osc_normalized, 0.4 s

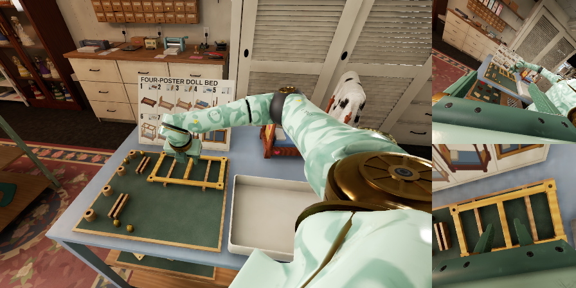R 520 -347 73, 20 -28 -94, -83 -56 -1, 42. L 353 405 369, 49 -86 -14, -78 -51 36, 110. Base. Head -48 40. Camera 130 -63 545, 51 -57 -64, -74 -67 0

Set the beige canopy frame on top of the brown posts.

[0.008, 0.003, -0.069, 0.000, 0.000, 0.000, 0.23, 0.000, 0.000, 0.000, 0.000, 0.000, 0.000, -1.00, 0.000, 0.000, 0.000, 0.000, 0.000]
